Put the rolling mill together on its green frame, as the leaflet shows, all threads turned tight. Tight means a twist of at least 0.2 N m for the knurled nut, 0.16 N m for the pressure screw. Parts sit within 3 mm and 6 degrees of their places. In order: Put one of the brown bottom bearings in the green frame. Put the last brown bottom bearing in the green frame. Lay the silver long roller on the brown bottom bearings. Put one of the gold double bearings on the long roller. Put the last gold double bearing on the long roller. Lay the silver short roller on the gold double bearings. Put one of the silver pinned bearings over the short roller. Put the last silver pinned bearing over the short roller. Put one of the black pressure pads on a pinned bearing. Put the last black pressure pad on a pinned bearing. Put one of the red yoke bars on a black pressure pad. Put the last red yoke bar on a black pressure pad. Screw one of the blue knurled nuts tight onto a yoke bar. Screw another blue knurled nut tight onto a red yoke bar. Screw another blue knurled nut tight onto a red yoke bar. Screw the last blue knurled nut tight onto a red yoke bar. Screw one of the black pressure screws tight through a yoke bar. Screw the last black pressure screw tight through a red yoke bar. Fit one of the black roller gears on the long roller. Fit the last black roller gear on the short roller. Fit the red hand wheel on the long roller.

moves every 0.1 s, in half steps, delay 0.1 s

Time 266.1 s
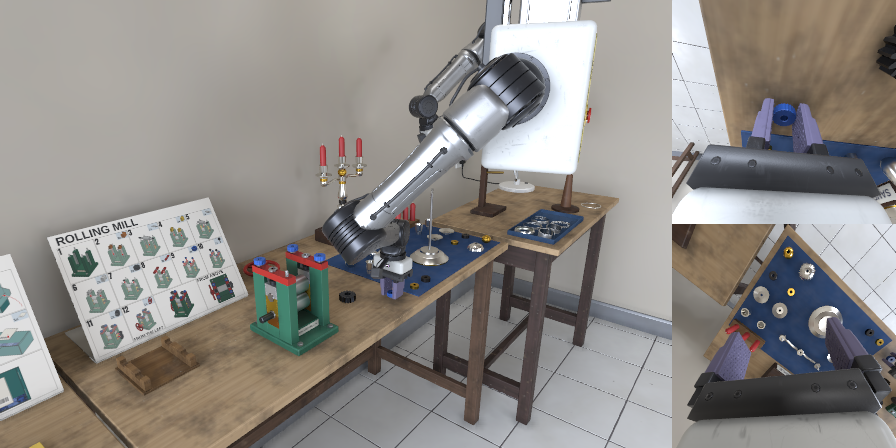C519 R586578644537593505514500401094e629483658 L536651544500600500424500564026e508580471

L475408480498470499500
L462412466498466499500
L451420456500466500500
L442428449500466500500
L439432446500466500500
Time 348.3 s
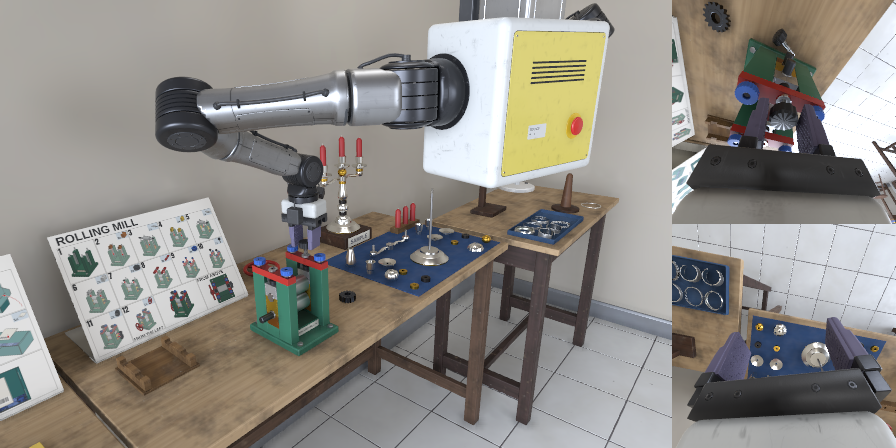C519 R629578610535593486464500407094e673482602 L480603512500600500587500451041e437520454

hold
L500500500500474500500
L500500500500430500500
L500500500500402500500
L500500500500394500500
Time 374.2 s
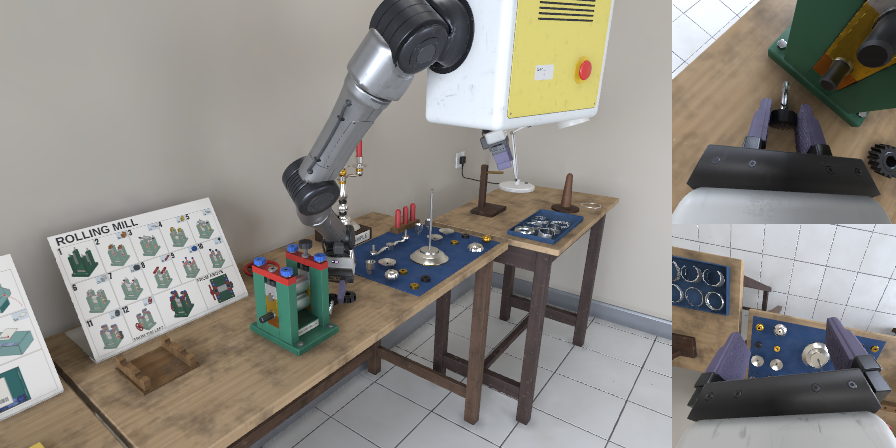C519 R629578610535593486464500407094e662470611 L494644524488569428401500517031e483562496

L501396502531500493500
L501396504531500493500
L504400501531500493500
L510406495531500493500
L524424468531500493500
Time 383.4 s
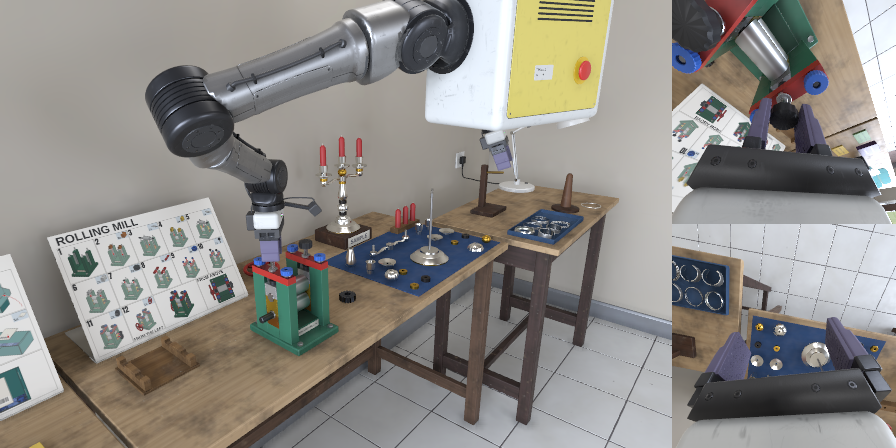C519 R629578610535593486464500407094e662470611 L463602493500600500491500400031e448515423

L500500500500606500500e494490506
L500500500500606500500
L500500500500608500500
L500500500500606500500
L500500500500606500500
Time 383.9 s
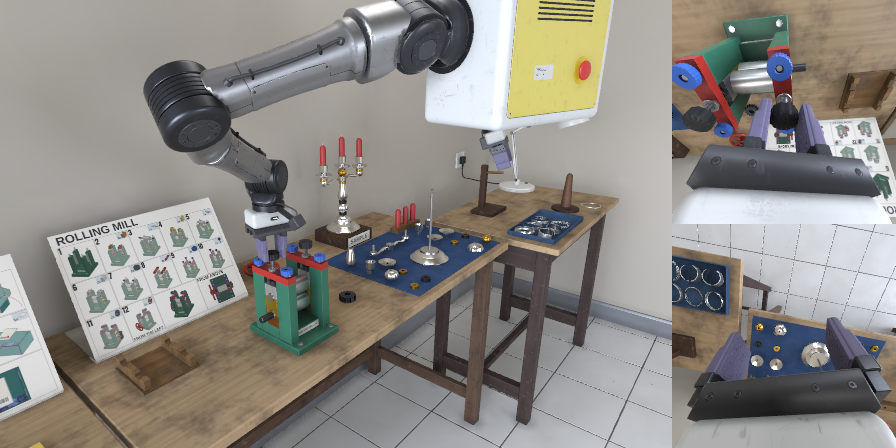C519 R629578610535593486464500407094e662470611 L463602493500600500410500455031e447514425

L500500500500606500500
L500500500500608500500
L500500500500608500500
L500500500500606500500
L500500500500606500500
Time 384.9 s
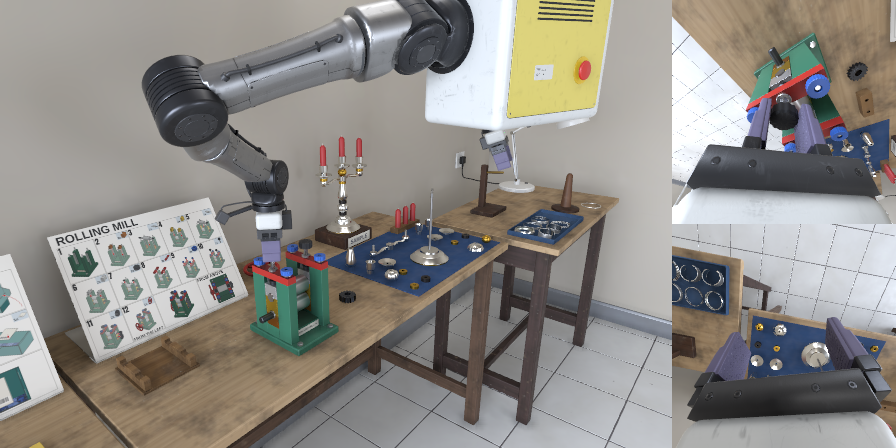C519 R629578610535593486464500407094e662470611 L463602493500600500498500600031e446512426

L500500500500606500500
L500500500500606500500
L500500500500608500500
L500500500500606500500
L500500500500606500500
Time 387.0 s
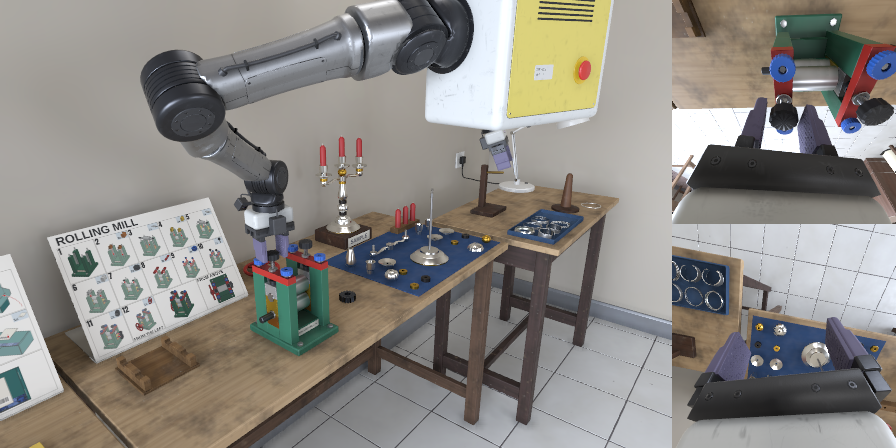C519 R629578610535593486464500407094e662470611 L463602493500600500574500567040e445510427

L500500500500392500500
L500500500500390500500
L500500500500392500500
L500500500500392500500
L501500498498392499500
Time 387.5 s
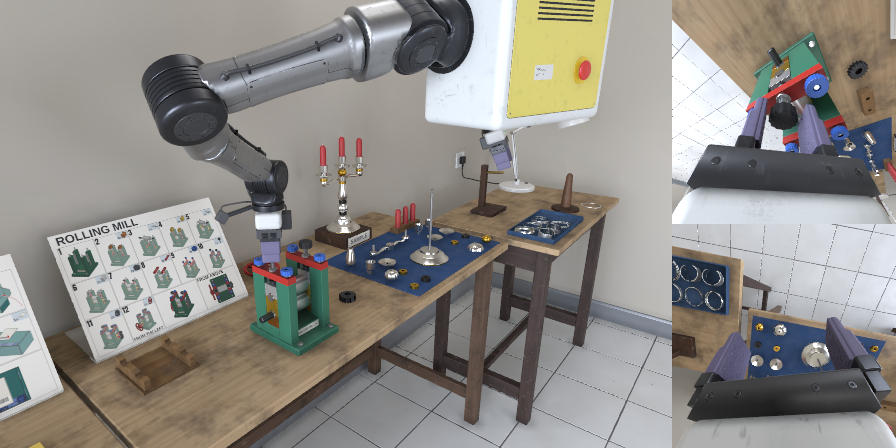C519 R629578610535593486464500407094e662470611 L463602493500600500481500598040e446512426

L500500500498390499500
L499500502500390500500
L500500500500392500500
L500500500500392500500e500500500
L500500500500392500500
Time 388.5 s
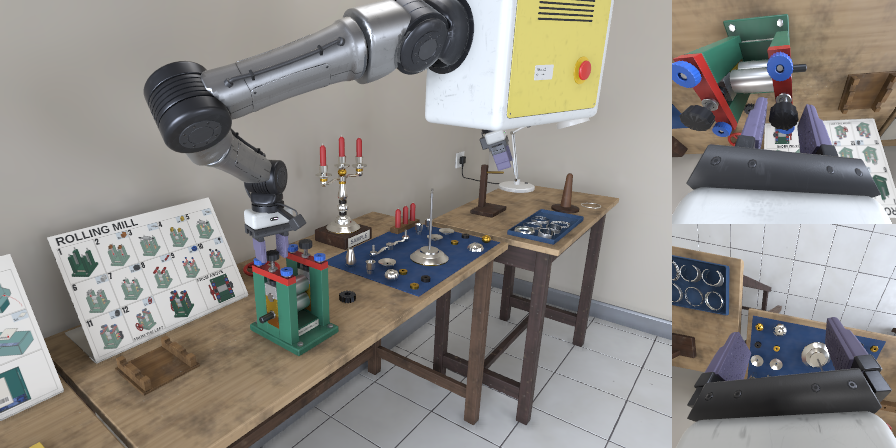C519 R629578610535593486464500407094e662470611 L463602493500600500423500437040e448514424

L502500501500392500500
L502500501500392500500
L500500500500392500500e500500500
L500500500500392500500
L498500501500392500500
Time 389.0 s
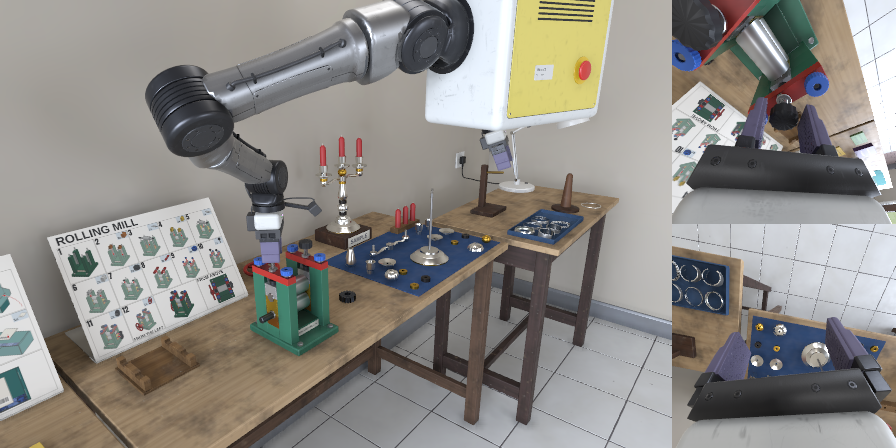C519 R629578610535593486464500407094e662470611 L463602493500600500514500401040e448515424

L500500500500392500500
L500500500500398500500
L500500500500436500500
hold
hold
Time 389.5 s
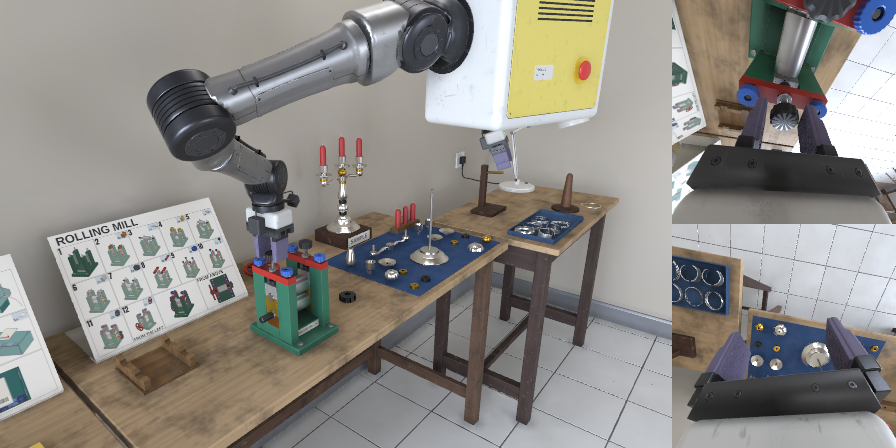C519 R629578610535593486464500407094e662470611 L463602493500600500580500440040e449517423

L500500500500500500460
hold
hold
hold
hold
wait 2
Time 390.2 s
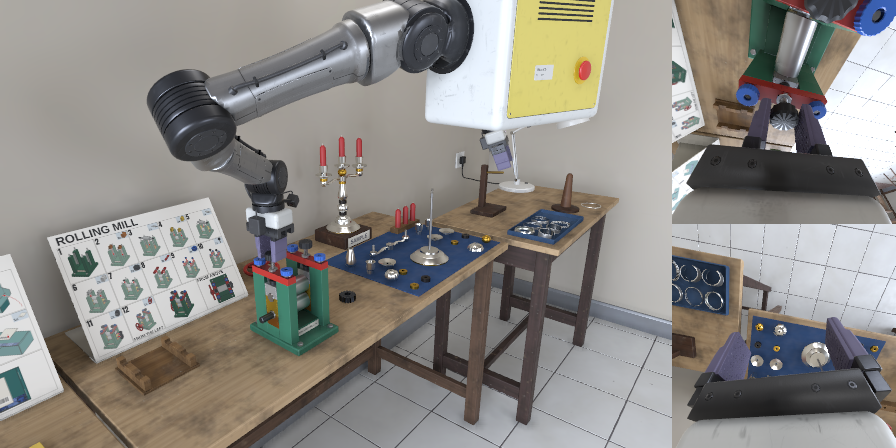C519 R629578610535593486464500407094e662470611 L463602493500600500581500441032e449517423

hold
L500500500500508500500
L500500500500546500500
L500500500500588500500
L500500500500604500500
L500500500500608500500
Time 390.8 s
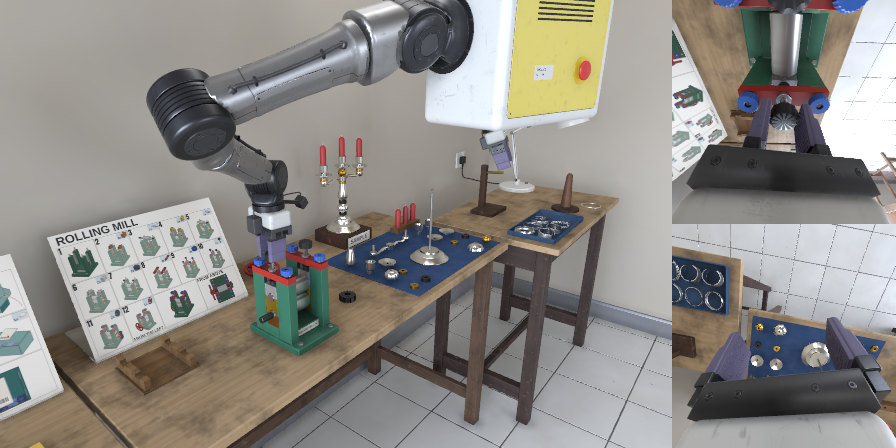C519 R629578610535593486464500407094e662470611 L463602493500600500556500417031e449516423

L500500500500610500500
L500500500500610500500
L500500500500610500500
L499500502500608500500e494490506
L499500502500610500500
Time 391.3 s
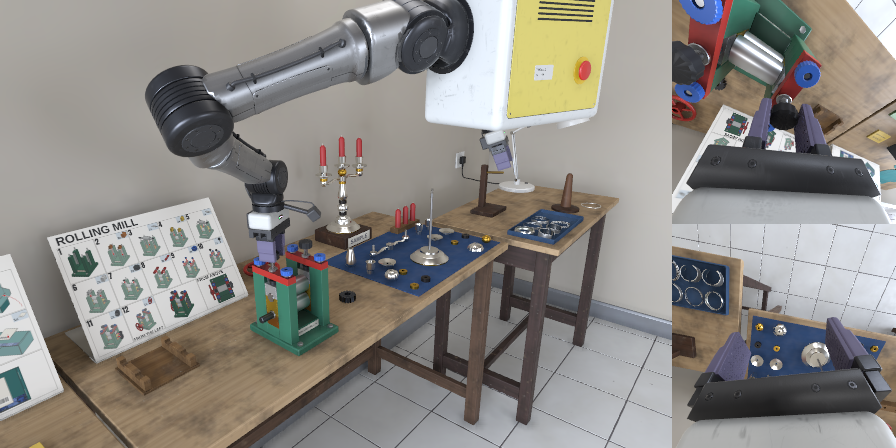C519 R629578610535593486464500407094e662470611 L463602493500600500458500409031e448515424

L499500502500610500500
L500500500500608500500
L500500500500608500500
L500500500500608500500
L500500500500610500500
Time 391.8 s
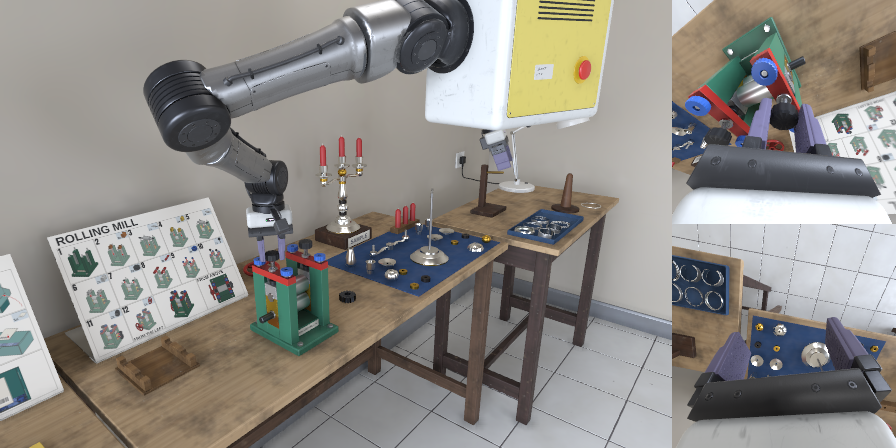C519 R629578610535593486464500407094e662470611 L463602493500600500402500479031e447514425

L500500500500610500500
L500500500500610500500
L500500500500610500500
L500500500500608500500
L500500500500608500500
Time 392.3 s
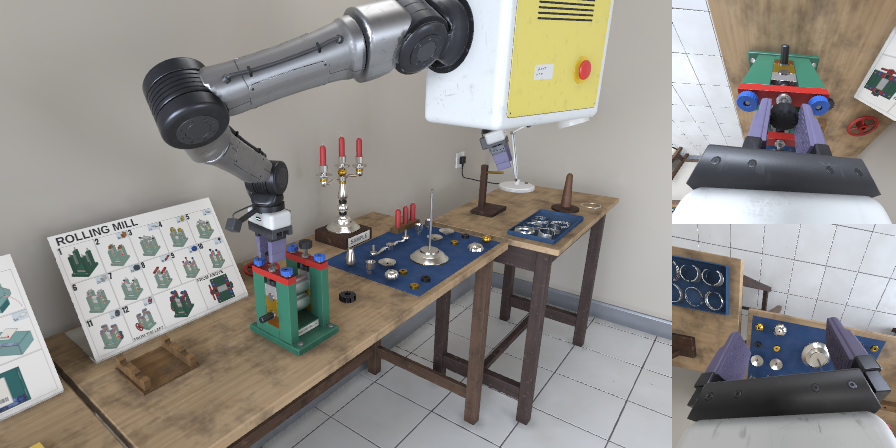C519 R629578610535593486464500407094e662470611 L463602493500600500441500580031e447513426

L500500500500610500500e495492511
L500500500500610500500
L500500500500610500500
L500500500500608500500
L500500500500608500500
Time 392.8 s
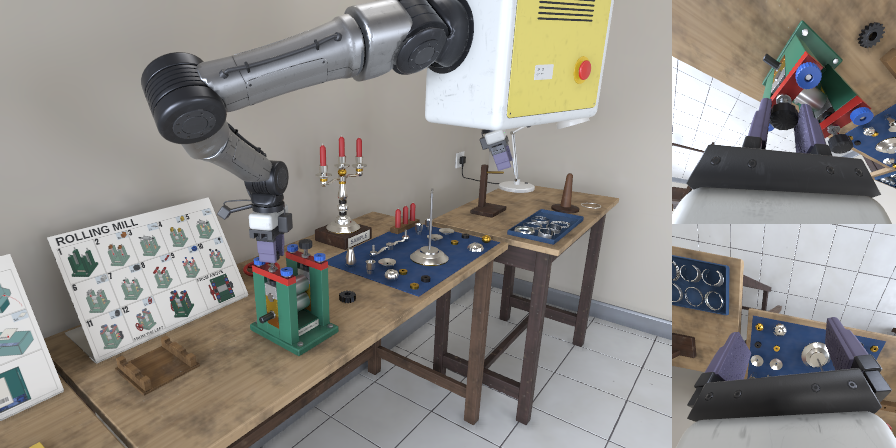C519 R629578610535593486464500407094e662470611 L463602493500600500539500592031e446511427

L500500500500610500500
L500500500500610500500
L500500500500608500500
L500500500500602500500
L500500500500564500500
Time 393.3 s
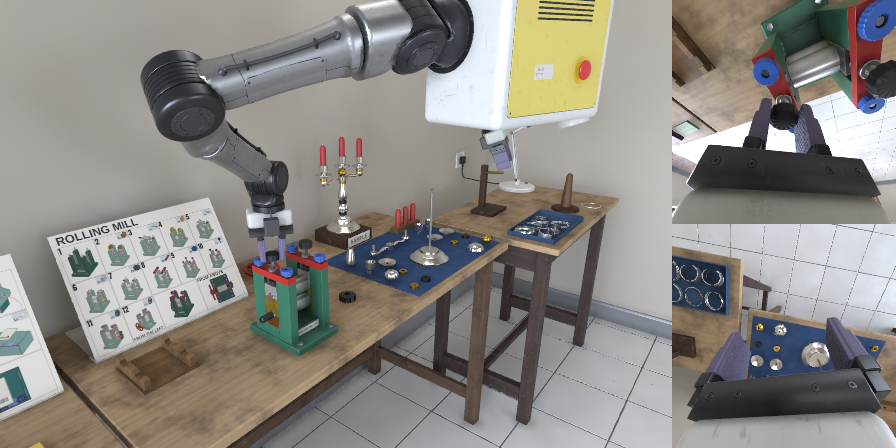C519 R629578610535593486464500407094e662470611 L463602493500600500599500514031e445510428

L500500500500522500500
hold
hold
L500500500500500500510
L500500500500500500509
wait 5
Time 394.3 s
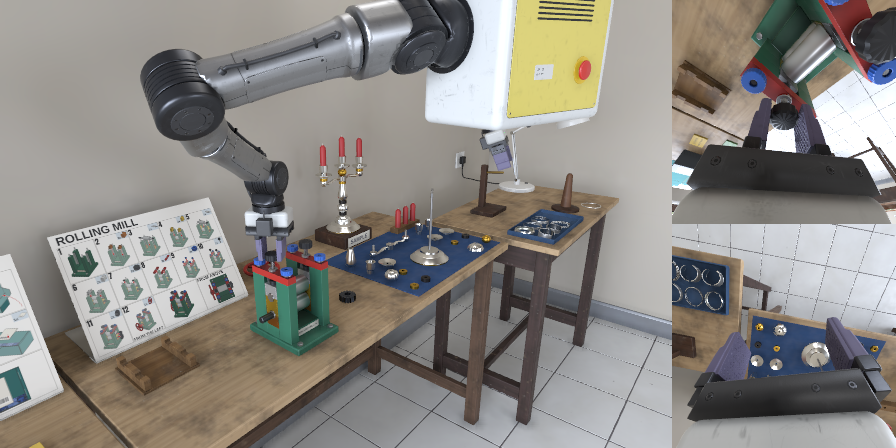C519 R629578610535593486464500407094e662470611 L463602493500600500599500486031e445510428

hold
hold
hold
L500500500500476500500
L500500500500432500500
L498500499500402500500
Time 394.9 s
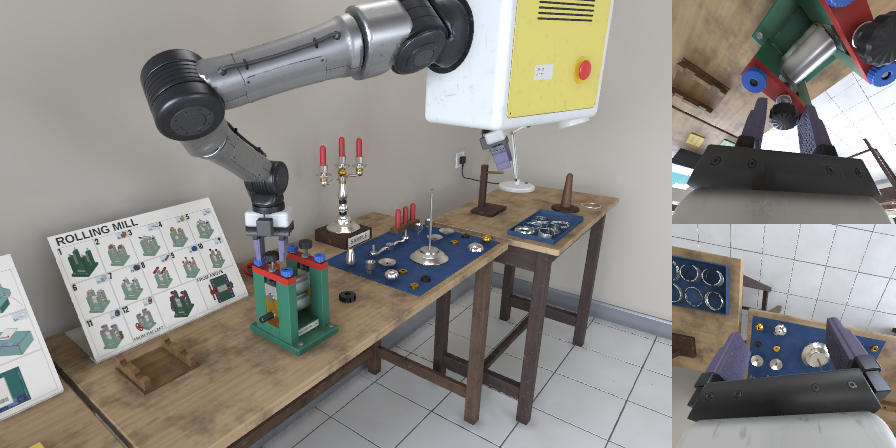C519 R629578610535593486464500407094e662470611 L463602493500600500600500493040e445510428

L500500500500392500500
L500500500500390500500
L500500500500392500500e499500502
L500500500500392500500
L500500500500392500500
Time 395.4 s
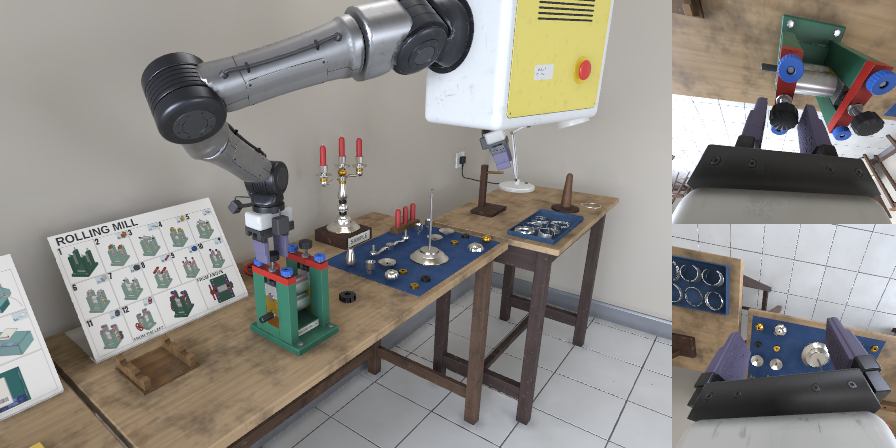C519 R629578610535593486464500407094e662470611 L463603493500600500561500579040e446511427

L501500498500392500500
L500500500500392500500
L500500500500392500500
L500500500498392499500
L500500500500392500500
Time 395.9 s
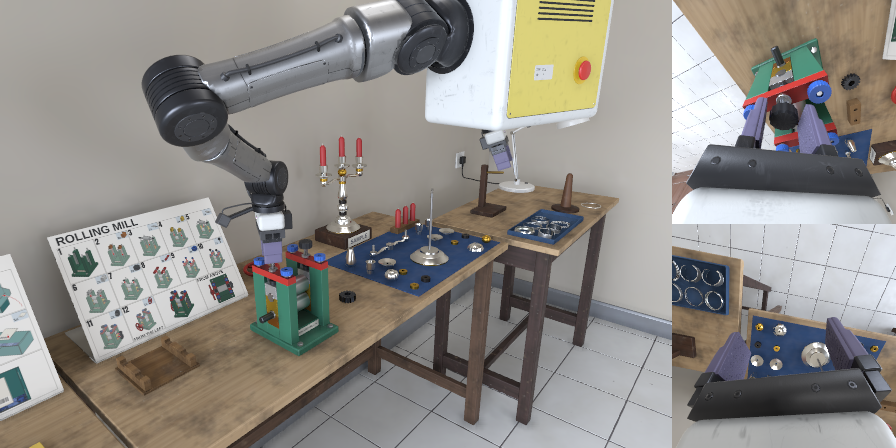C519 R629578610535593486464500407094e662470611 L463602493500600500474500596040e446512426

L500500500500392500500
L500500500500392500500
L499500502500392500500
L502500501500392500500
L502500501500392500500e500500500
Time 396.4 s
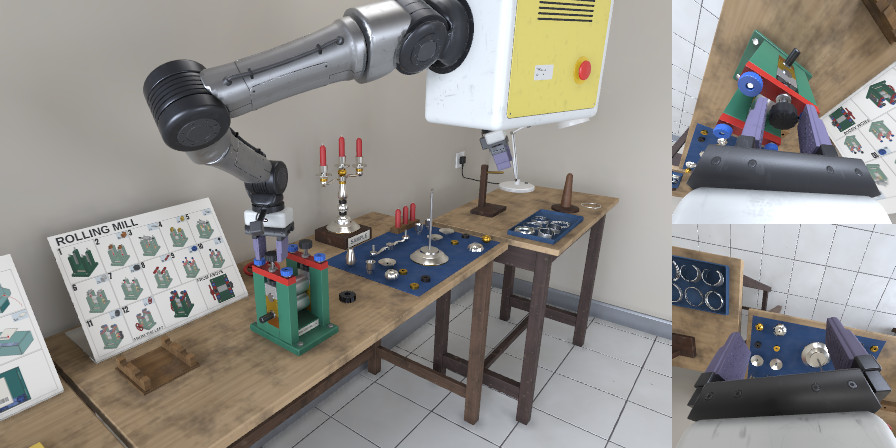C519 R629578610535593486464500407094e662470611 L463602493500600500401500517040e447514425

L500500500500390500500
L498500499500390500500
L501502498500392500500
L500500500500392500500
L499500502500392500500
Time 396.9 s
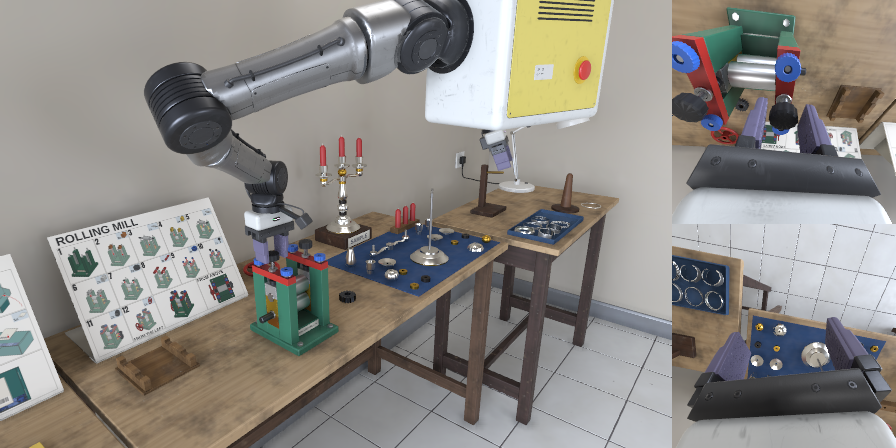C519 R629578610535593486464500407094e662470611 L463602493500600500427500431040e448515424

L500500500500392500500
L500500500500392500500
L500500500500392500500
L500500500500392500500e501500498
L500500500500392500500
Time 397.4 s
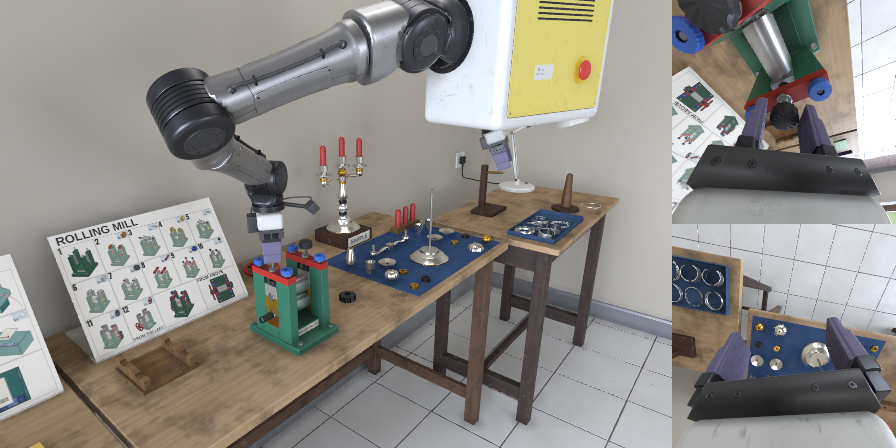C519 R629578610535593486464500407094e662470611 L463602493500600500531500405040e449517423

L498498499502416501500
L501500498500460500500
L500500500500490500500
hold
L500500500500500500460
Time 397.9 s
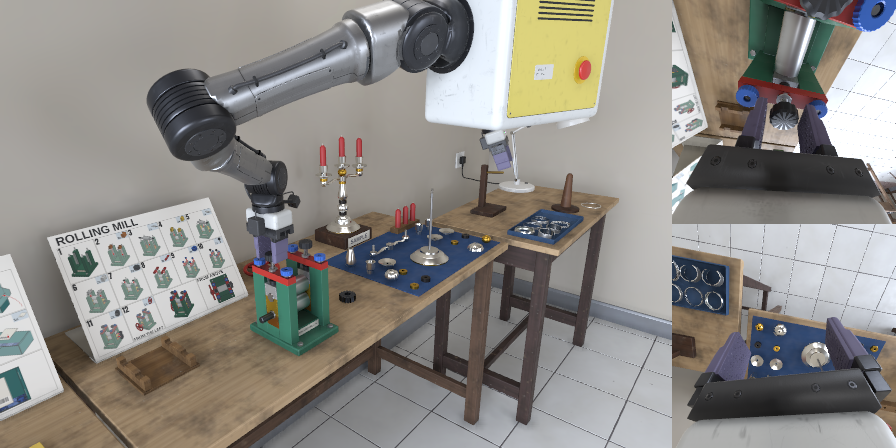C519 R629578610535593486464500407094e662470611 L463602493500600500579500438040e449517423

hold
hold
hold
hold
hold
hold
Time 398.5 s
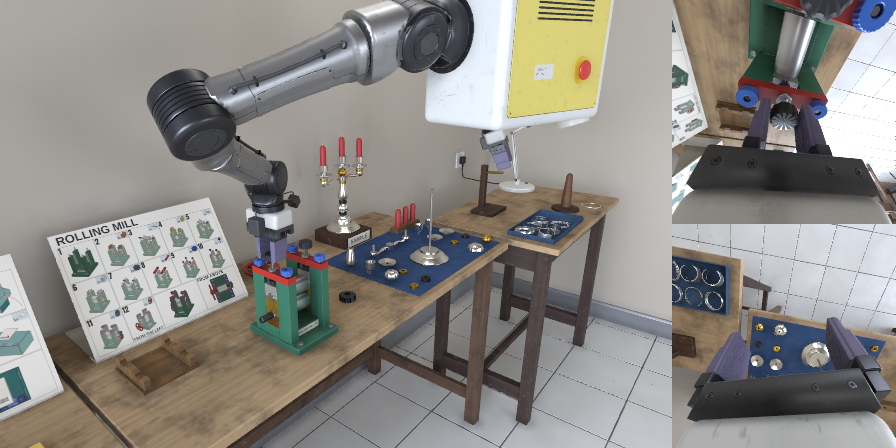C519 R629578610535593486464500407094e662470611 L463602493500600500579500438032e449517423

hold
L500500500500524500500
L500500500500568500500
L500500500500600500500
L500500500500608500500
L500500500500608500500
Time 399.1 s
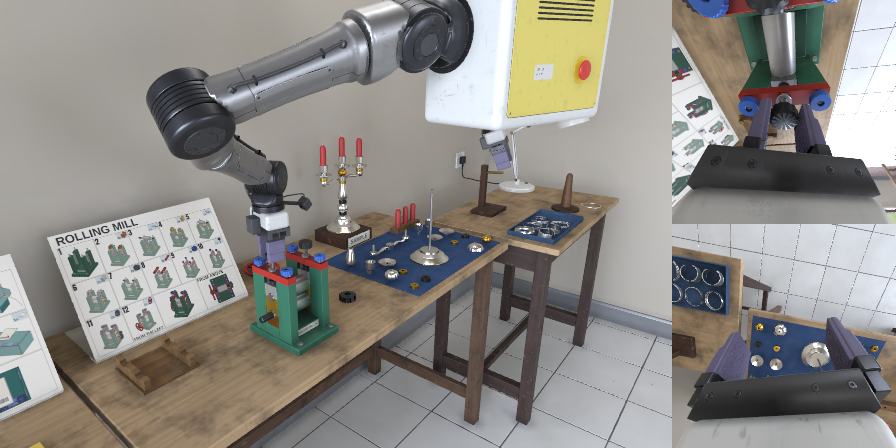C519 R629578610535593486464500407094e662470611 L463602493500600500544500410031e449516423

L500500500500608500500
L500500500500608500500
L500500500500608500500
L500500500500608500500
L500500500500610500500e494490506
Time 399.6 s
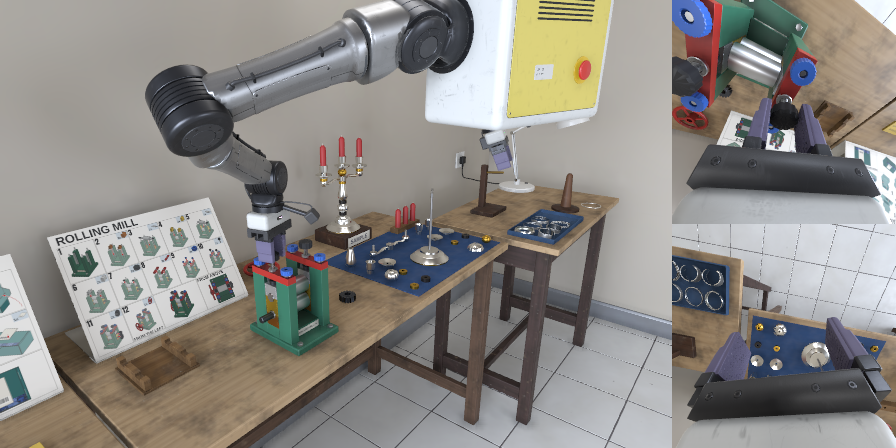C519 R629578610535593486464500407094e662470611 L463602493501600500447500415031e448515424

L500500500500610500500
L500500500500608500500
L500500500500608500500
L500500500500608500500
L500500500500608500500
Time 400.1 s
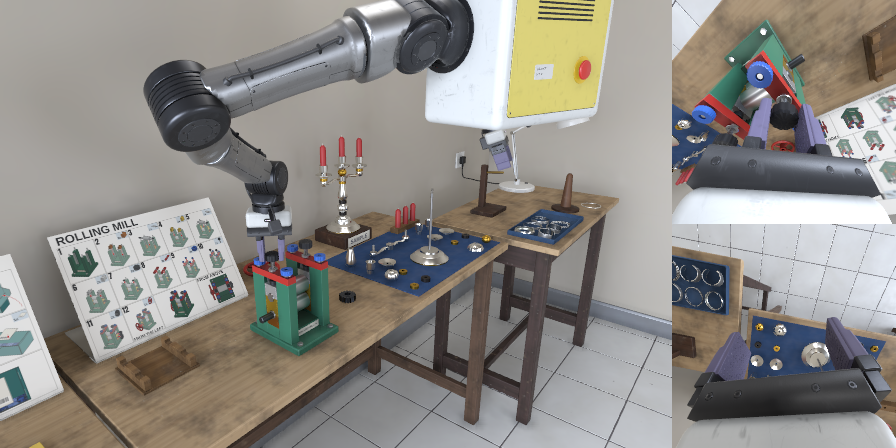C519 R629578610535593486464500407094e662470611 L463603493500600499400500502031e447514425

L500500500500610500500
L500500500500610500500
L500500500500608500500
L500500500500608500500
L500500500500608500500
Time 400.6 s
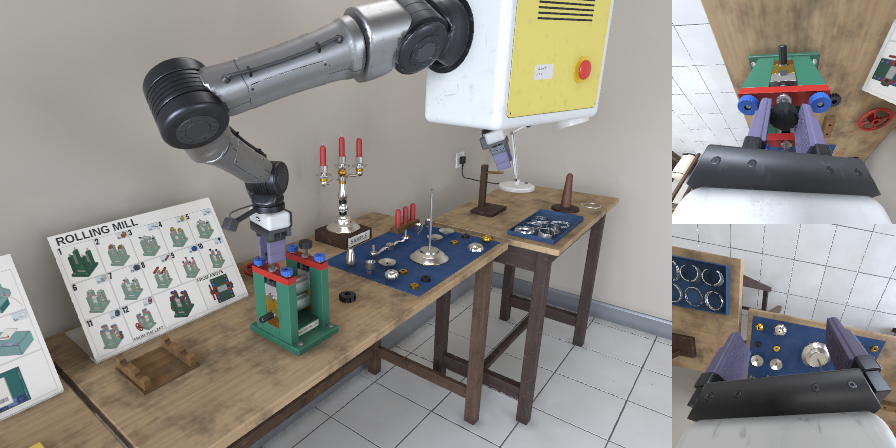C519 R629578610535593486464500407094e662470611 L463603493500600500451500587031e446513426

L500500500500610500500
L500500500500608500500e494490505
L500500500500608500500
L500500500500608500500
L500500500500610500500
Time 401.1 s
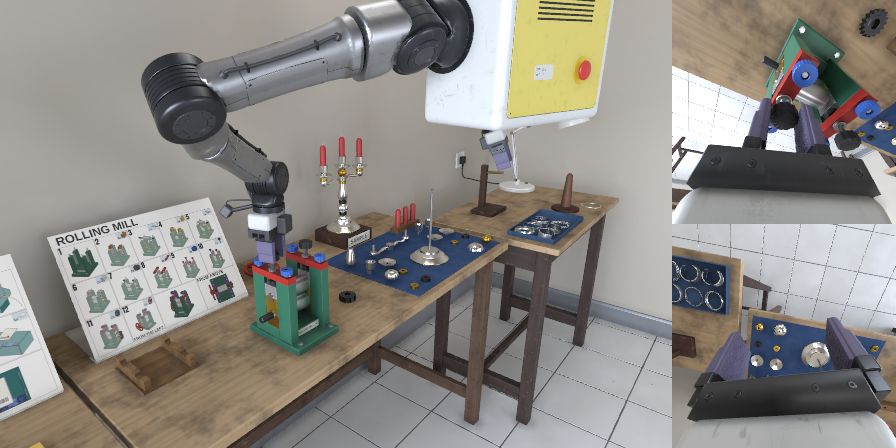C519 R629578610535593486464500407094e662470611 L463603493500600500549500587031e446511427

L500500500500610500500
L500500500500608500500
L500500500500608500500
L500500500500584500500
L500500500500540500500
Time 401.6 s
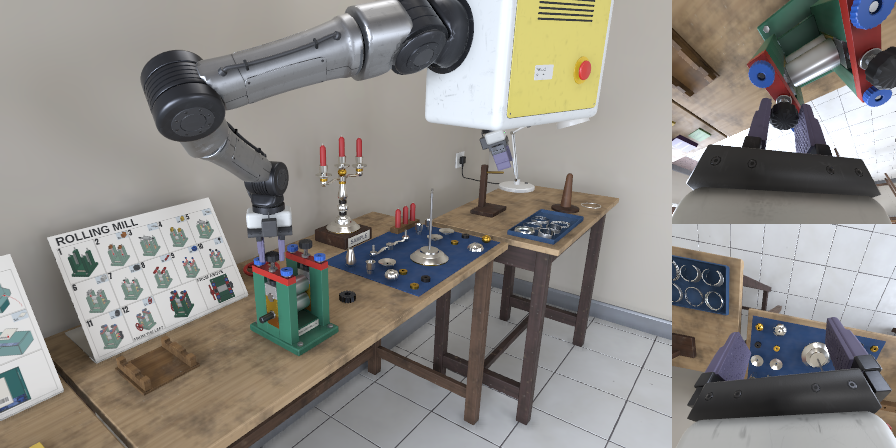C519 R629578610535593486464500407094e662470611 L463603493500600500599500513031e445510428

L500500500500510500500
hold
hold
L500500500500500500510
L500500500500500500509
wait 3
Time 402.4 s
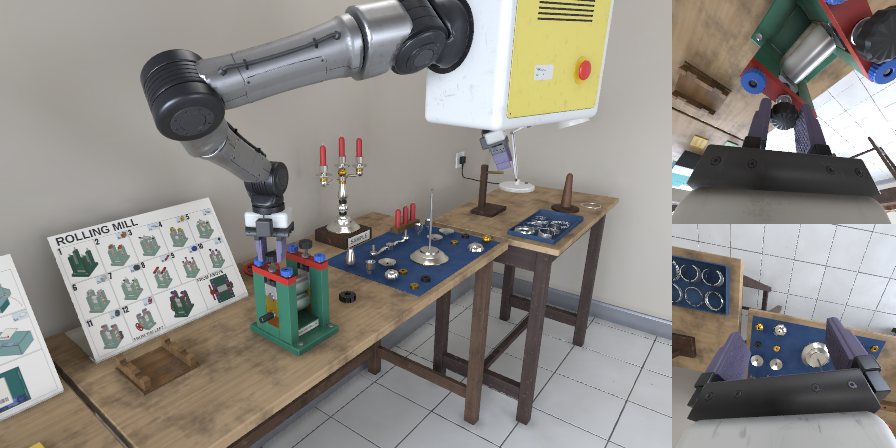C519 R629578610535593486464500407094e662470611 L463603493500600501599500485031e445510428

hold
L500500500500476500500
L500500500500432500500
L500500500500402500500
L500500500500392500500
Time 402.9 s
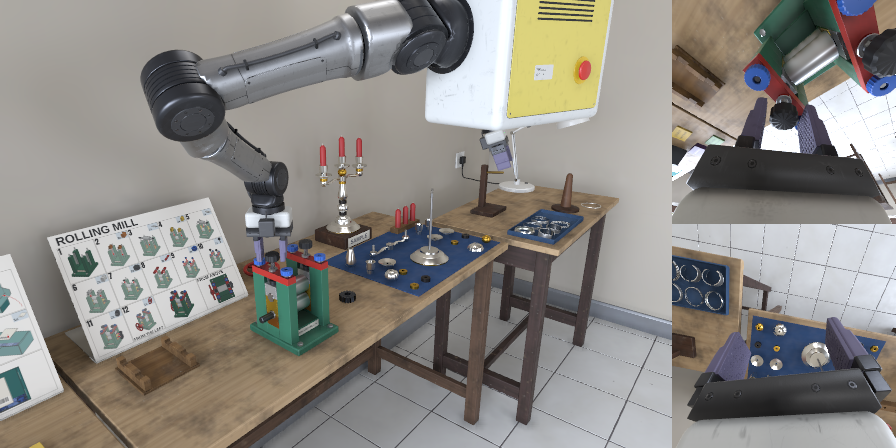C519 R629578610535593486464500407094e662470611 L463603493500600501600500509040e445510428

L500500500500392500500e499500502
L500500500500392500500
L499500502500392500500
L500500500498392499500
L500500500500392500500
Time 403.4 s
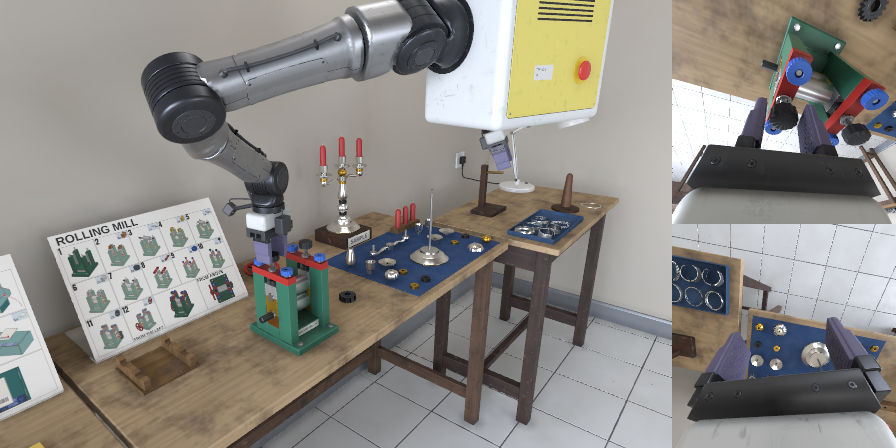C519 R629578610535593486464500407094e662470611 L463603493500600500544500590040e446511427

L500500500500392500500
L501500498500392500500
L500500500500392500500
L500500500500392500500
L500500500500392500500
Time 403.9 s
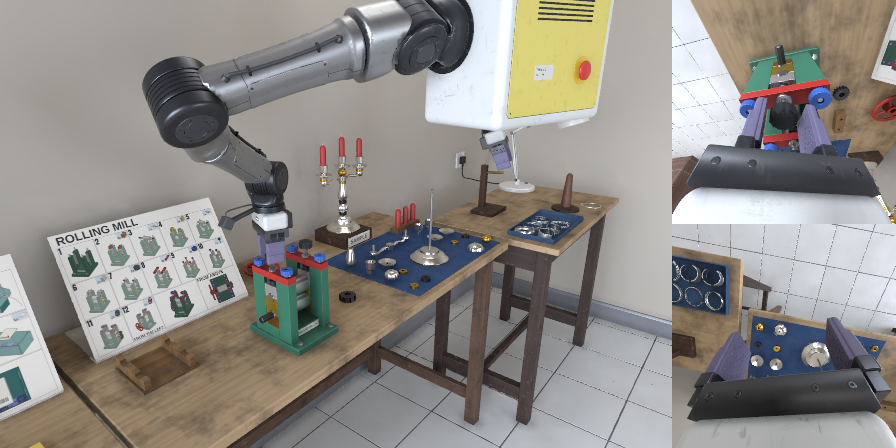C519 R629578610535593486464500407094e662470611 L463603493500600500446500584040e446513426

L500500500500392500500
L500500500500392500500
L500500500500392500500e500500500
L500500500500392500500
L499500502500390500500
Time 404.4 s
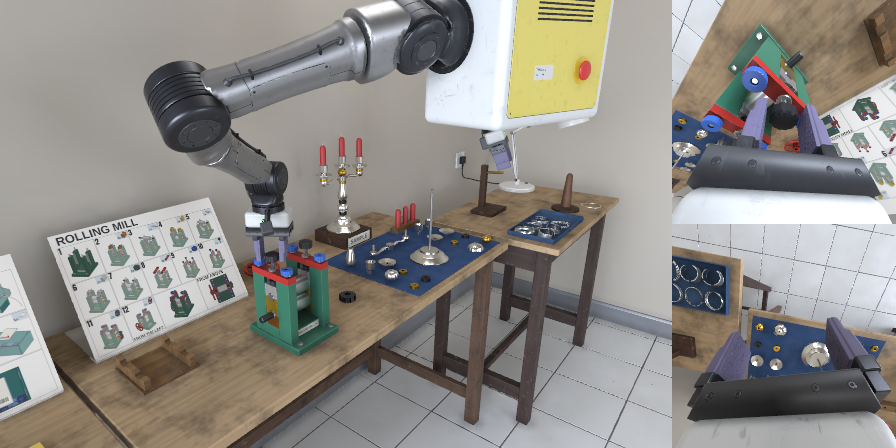C519 R629578610535593486464500407094e662470611 L463603493500600500400500498040e447514425

L502502501500392500500
L500500500500392500500
L500500500500392500500
L500500500500390500500
L500500500500392500500
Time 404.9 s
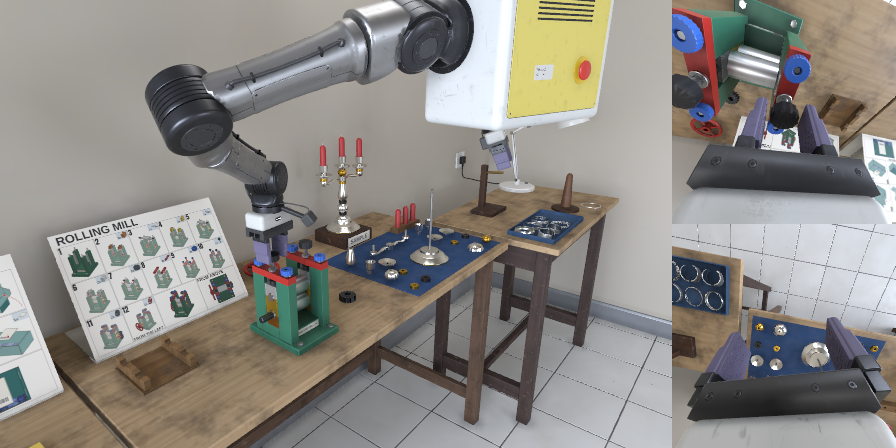C519 R629578610535593486464500407094e662470611 L463603493500600500451500413040e448515424

L500500500500392500500
L500500500502392501500e500498500
L500500500502392501500
L498498499500392500500
L501500498500416500500
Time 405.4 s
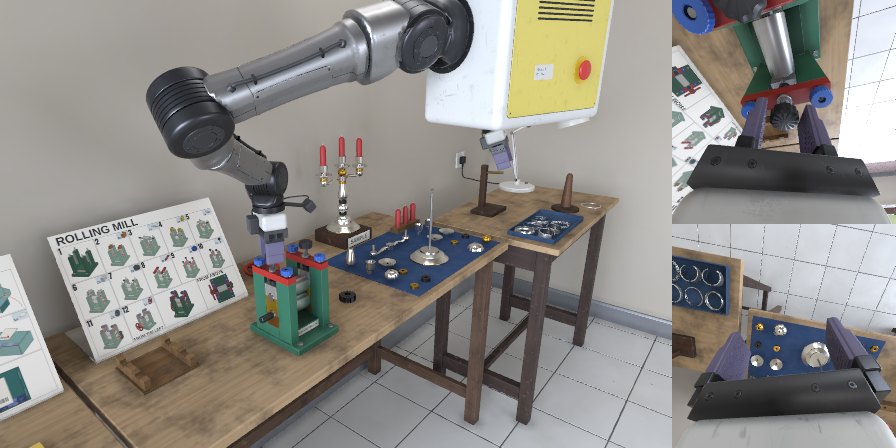C519 R629578610535593486464500407094e662470611 L463603493500600501549501413040e449516423

L500500500500460500500
hold
L500500500
L500500500500500500460
hold
L500500500
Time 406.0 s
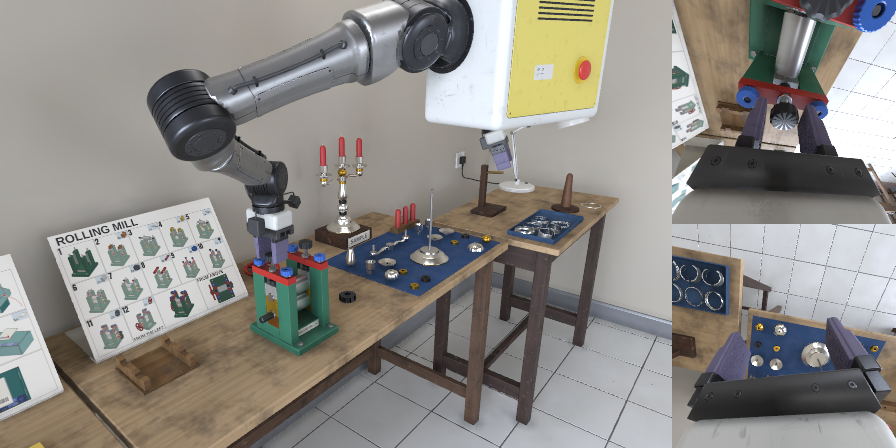C519 R629578610535593486464500407094e662470611 L463603493500600500578500438040e449517423

hold
hold
hold
hold
hold
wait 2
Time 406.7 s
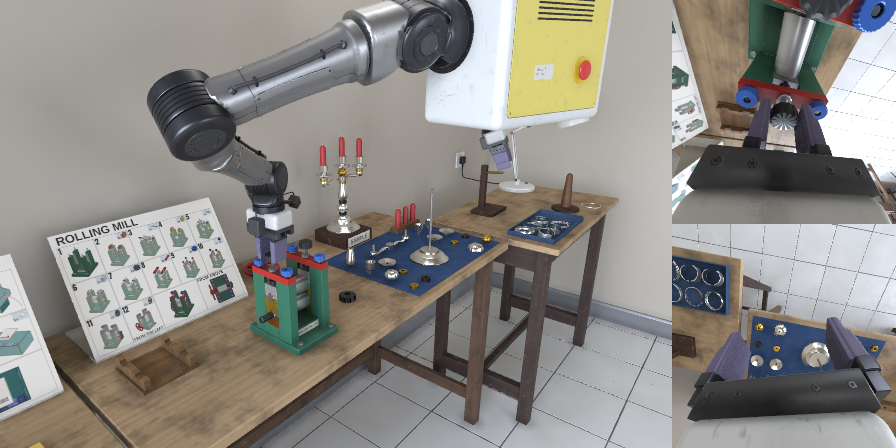C519 R629578610535593486464500407094e662470611 L463603493500600500578500438031e449517423

L500500500500526500500
L500500500500568500500
L500500500500598500500
L500500500500608500500
L500500500500608500500
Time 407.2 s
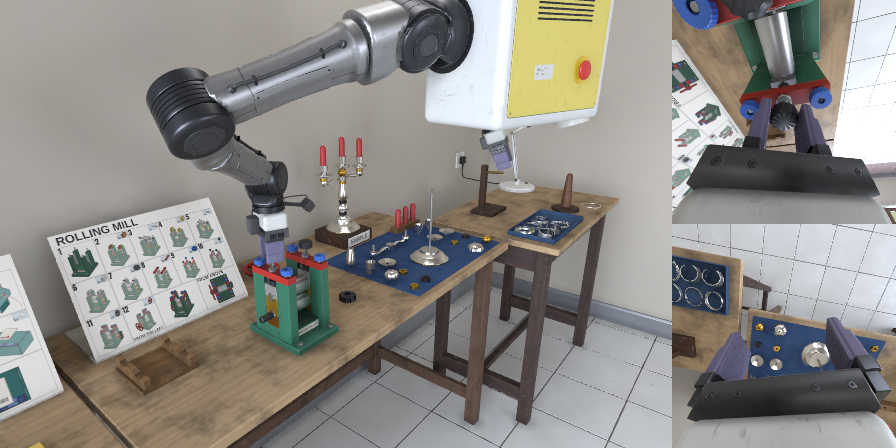C519 R629578610535593486464500407094e662470611 L463603493500600500534500406031e449516423

L500500500500608500500
L500500500500608500500
L500500500500608500500
L500500500500608500500
L500500500500608500500
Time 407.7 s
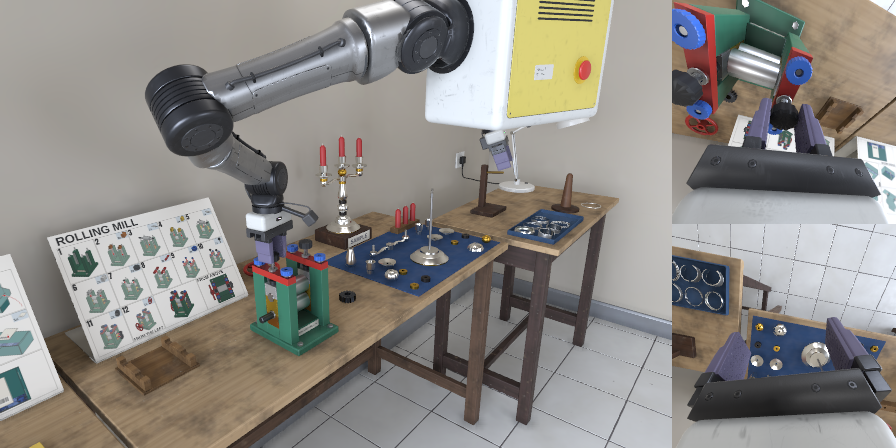C519 R629578610535593486464500407094e662470611 L463603493500600500437500422031e448515424

L500500500500608500500
L500500500500610500500e493490508
L500500500500608500500
L499500502500608500500
L500500500500610500500
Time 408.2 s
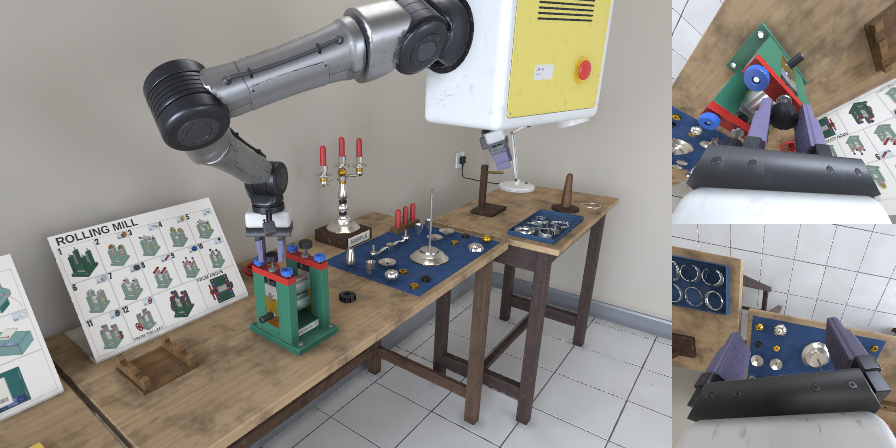C519 R629578610535593486464500407094e662470611 L463603493500600500401500513031e447514426

L500500500500610500500
L500500500500608500500
L500500500500608500500
L500500500500608500500
L500500500500610500500
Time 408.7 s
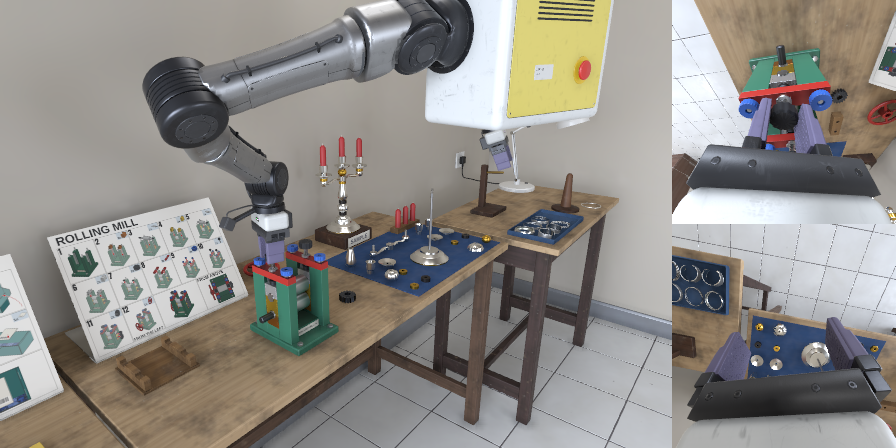C519 R629578610535593486464500407094e662470611 L463603493500600500460500592031e446513426

L500500500500610500500
L500500500500608500500
L500500500500608500500
L500500500500608500500
L500500500500608500500e495492509
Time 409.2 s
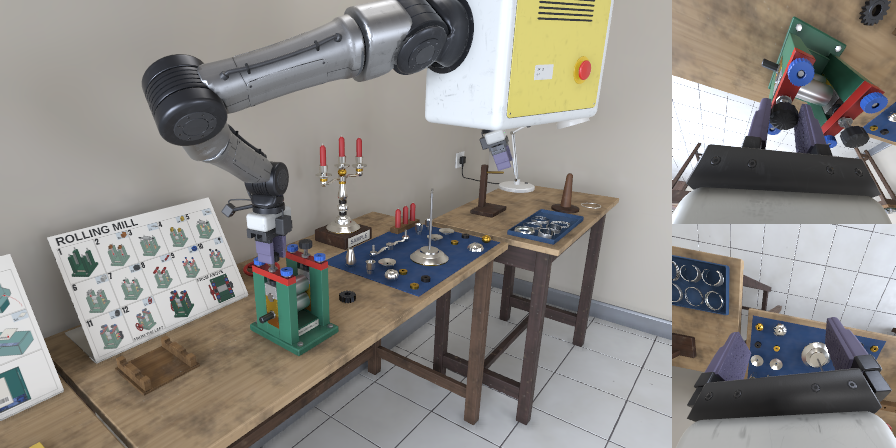C519 R629578610535593486464500407094e662470611 L463603493500600500558500581031e446512427

L500500500500608500500
L500500500500608500500
L500500500500608500500
L500500500500584500500
L500500500500540500500
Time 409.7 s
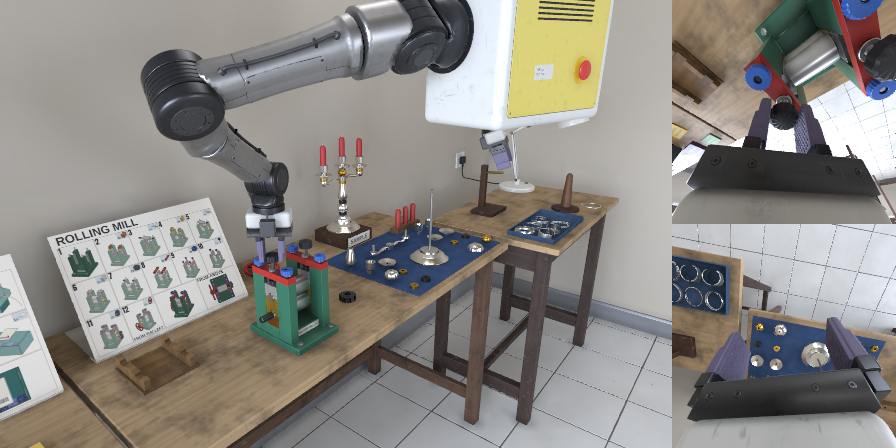C519 R629578610535593486464500407094e662470611 L463603493500600500600500495031e445510428

hold
L500500500500502500500
hold
hold
L500500500500500500510
L500500500500500500509
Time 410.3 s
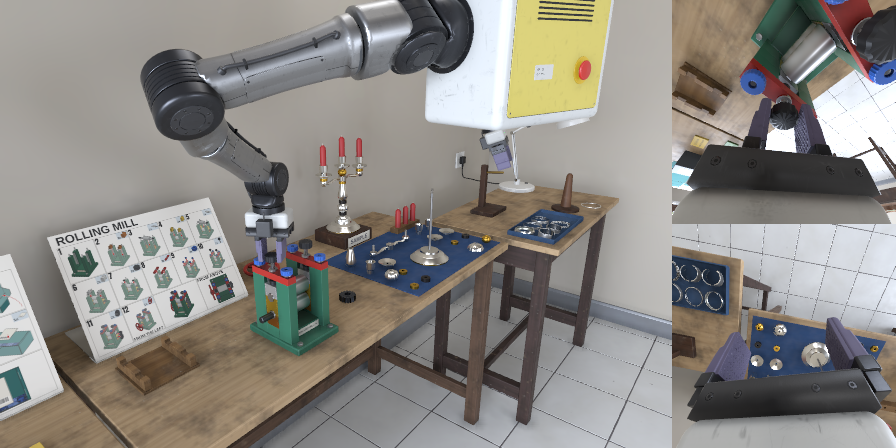C519 R629578610535593486464500407094e662470611 L463603493500600500599500485031e445510428

hold
hold
hold
hold
L500500500500474500500
L500500500500432500500
